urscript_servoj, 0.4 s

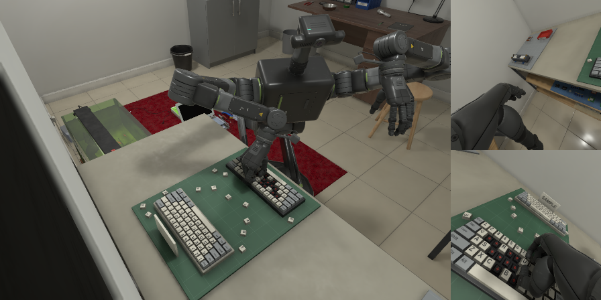R joints 145 44 -122 135 80 -93 142, 450 -215 32, 7 6 -100, 56 -83 -1, 7, tips 17 31 106, 18 63 109, 7 43 71, -10 41 62, -22 40 56. L joints 146 47 -82 116 95 -98 70, 458 171 244, 0 0 -100, -100 0 0, 96, tips 15 12 123, 21 -106 124, 4 -106 125, -13 -107 122, -28 -104 102. Torso joints 118. Base. Camera 1112 -401 754, -75 9 -65, 13 99 -2
servoj([2.5250, 0.7611, -2.1265, 2.3575, 1.3973, -1.6300, 2.4862]) # right
rq_move(237) # right
set_thumb([0.017, 0.031, 0.106]) # right
set_index([0.018, 0.063, 0.109]) # right
set_middle([0.007, 0.043, 0.071]) # right
set_ring([-0.010, 0.041, 0.062]) # right
set_little([-0.022, 0.040, 0.056]) # right
servoj([2.5403, 0.8187, -1.4337, 2.0306, 1.6617, -1.7135, 1.2155]) # left
rq_move(0) # left
set_thumb([0.015, 0.012, 0.123]) # left
set_index([0.021, -0.106, 0.124]) # left
set_middle([0.004, -0.106, 0.125]) # left
set_ring([-0.013, -0.107, 0.122]) # left
set_little([-0.028, -0.104, 0.102]) # left
set_torso([0.118])
set_base([0.000, 0.000, 0.0000])

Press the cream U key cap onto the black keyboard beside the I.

servoj([2.5297, 0.7135, -2.1169, 2.3125, 1.4681, -1.6726, 2.4334]) # right
rq_move(250) # right
set_thumb([0.017, 0.035, 0.106]) # right
set_index([0.018, 0.059, 0.108]) # right
set_middle([0.006, 0.043, 0.074]) # right
set_ring([-0.010, 0.041, 0.065]) # right
set_little([-0.021, 0.039, 0.060]) # right
set_base([0.000, 0.000, -0.0001])
